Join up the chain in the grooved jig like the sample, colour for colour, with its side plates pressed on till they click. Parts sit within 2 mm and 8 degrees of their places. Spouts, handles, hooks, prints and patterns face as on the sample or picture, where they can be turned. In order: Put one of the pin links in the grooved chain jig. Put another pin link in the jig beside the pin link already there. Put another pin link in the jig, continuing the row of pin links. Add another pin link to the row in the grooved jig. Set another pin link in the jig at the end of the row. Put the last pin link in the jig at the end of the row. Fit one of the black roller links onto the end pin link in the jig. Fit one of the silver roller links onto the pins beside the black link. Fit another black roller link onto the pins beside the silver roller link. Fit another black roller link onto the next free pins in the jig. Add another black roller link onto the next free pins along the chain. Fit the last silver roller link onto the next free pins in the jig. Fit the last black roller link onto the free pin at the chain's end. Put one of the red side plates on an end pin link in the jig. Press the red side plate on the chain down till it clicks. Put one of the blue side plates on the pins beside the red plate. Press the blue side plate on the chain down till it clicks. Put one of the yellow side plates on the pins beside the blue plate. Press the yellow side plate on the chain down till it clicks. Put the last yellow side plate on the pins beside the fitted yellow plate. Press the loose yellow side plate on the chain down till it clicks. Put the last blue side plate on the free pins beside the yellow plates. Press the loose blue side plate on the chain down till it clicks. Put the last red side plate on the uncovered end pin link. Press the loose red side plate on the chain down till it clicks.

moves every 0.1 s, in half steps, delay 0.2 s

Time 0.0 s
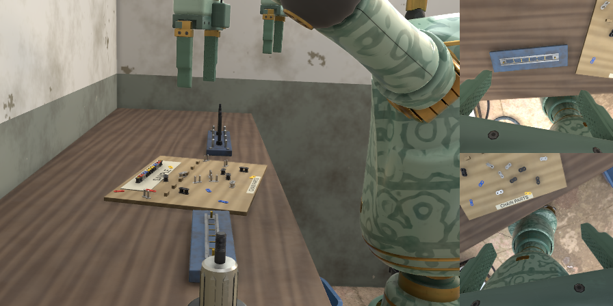C513 R525509553499600500526500596110e566468611 L487520454500600500526500596110e523484394

hold
B500499495
B500498482
R502500501 L502498501 B500496466
B500494451
B500493441
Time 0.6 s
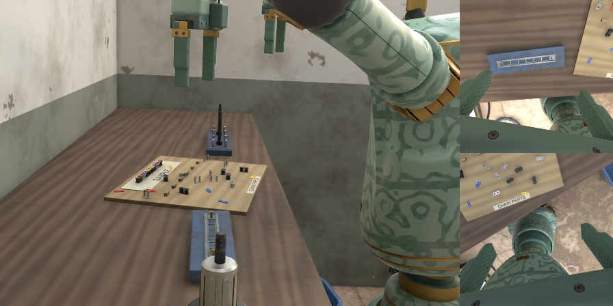C513 R528508558499600501532500595110e572468614 L485520461500600500531500595110e518484400

B499493435
B499493435
R503498499 B500493439
B500494449
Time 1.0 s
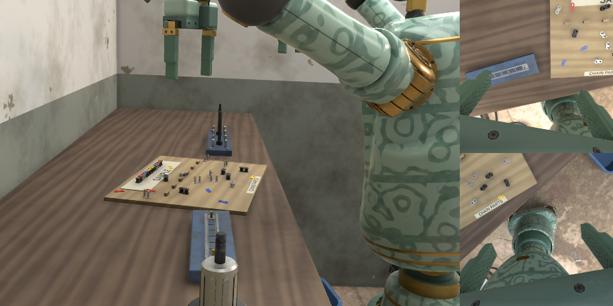C513 R542509576499600501549500587110e596468623 L482520488500600499549500587110e503484422

L500500500 B500495463
B500497480
hold
hold
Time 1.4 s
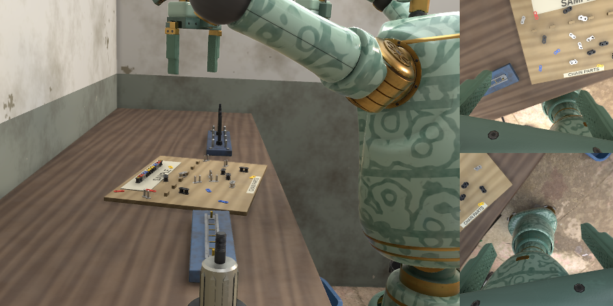C513 R553509586499600500559500581110e612468626 L482519506500600499559501581110e495484438

hold
hold
hold
L497510498500500500460
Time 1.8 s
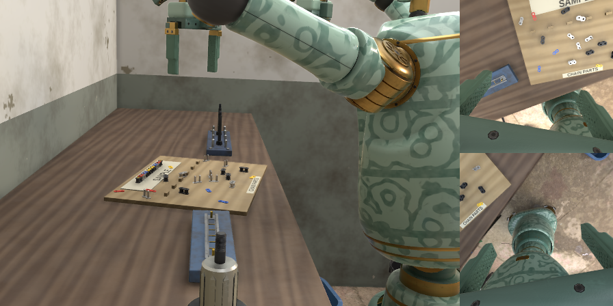C513 R552509586500600501559500581110e611468626 L482520506500600500559500581110e495484438

L488526498500502500460
L479548497500504500460
L470568497500504500460
L462584495500504500460
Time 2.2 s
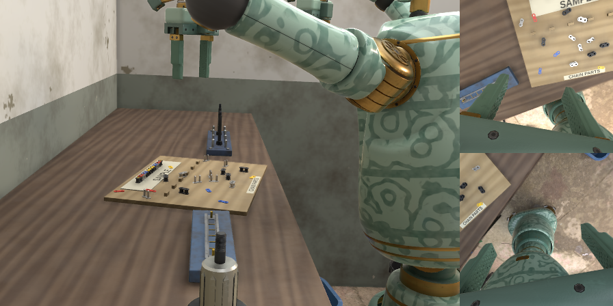C513 R553509586499600501559500581110e611468626 L478527505500600499560500580041e494488437

L460592494500506500500
L459594496501506503500
L459594496501506503500
L457594495502506501500
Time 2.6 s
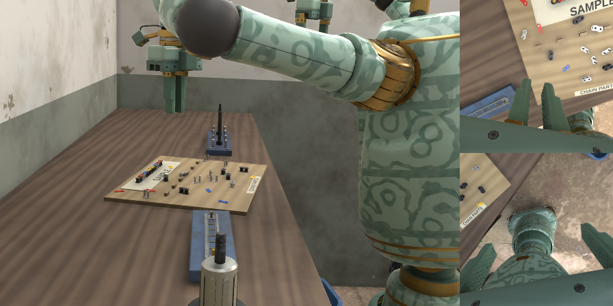C513 R552509586499600501559500581110e611468626 L470548504500600499563501577016e491499436

L457594495502506501500
L463588496501506503500
L470578497499506502500
L482558499
